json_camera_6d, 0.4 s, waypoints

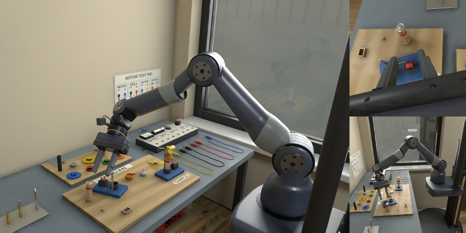R -237 175 976, -28 87 -41, -94 -16 30, 38. Base. Camera 586, 6 -94 -33
{"arm": {"position": [-0.237, 0.175, 0.976], "rotation": [-0.193, -0.469, -0.862, -0.941, -0.162, 0.298], "gripper": 0.038}, "base": [0.000, 0.000, 0.000]}

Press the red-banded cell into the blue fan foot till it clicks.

{"arm": {"position": [-0.283, 0.150, 0.939], "rotation": [-0.289, -0.488, -0.824, -0.880, -0.203, 0.429], "gripper": 0.038}, "base": [0.000, 0.000, 0.000]}
